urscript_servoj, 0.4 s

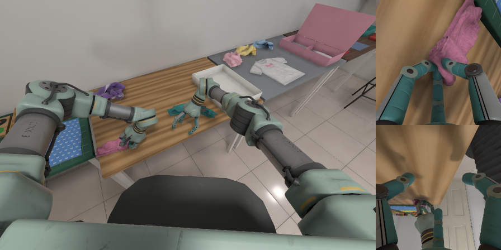R joints 71 -3 -83 27 -101 99 -12, 554 57 836, -34 46 -82, -94 -18 29, 89, tips 0 -53 147, 46 26 146, -46 26 147. L joints 84 31 -125 95 -143 106 134, 459 325 801, -5 58 -82, -7 81 58, 3, tips 0 15 147, 5 -5 146, -6 -5 146. Torso joints 396. Base. Head 3 52. Camera 103 4 1424, 62 3 -79, 5 -100 0
servoj([1.2396, -0.0605, -1.4554, 0.4647, -1.7566, 1.7220, -0.2135]) # right
rq_move(94) # right
set_thumb([0.000, -0.053, 0.147]) # right
set_index([0.046, 0.026, 0.146]) # right
set_middle([-0.046, 0.026, 0.147]) # right
servoj([1.4615, 0.5409, -2.1767, 1.6659, -2.5014, 1.8473, 2.3473]) # left
rq_move(249) # left
set_thumb([0.000, 0.015, 0.147]) # left
set_index([0.005, -0.005, 0.146]) # left
set_middle([-0.006, -0.005, 0.146]) # left
set_torso([0.396])
set_base([0.000, 0.000, 0.0000])
set_head([0.0489, 0.9002])

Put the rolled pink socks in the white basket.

servoj([1.2396, -0.0604, -1.4554, 0.4638, -1.7564, 1.7225, -0.2149]) # right
rq_move(93) # right
set_index([0.046, 0.027, 0.146]) # right
set_middle([-0.046, 0.027, 0.147]) # right
servoj([1.4635, 0.7172, -2.0244, 1.7443, -2.4115, 1.7049, 2.3156]) # left
rq_move(255) # left
set_thumb([0.000, 0.004, 0.142]) # left
set_index([-0.005, 0.003, 0.140]) # left
set_middle([0.004, 0.002, 0.140]) # left
set_base([0.000, 0.000, 0.0002])
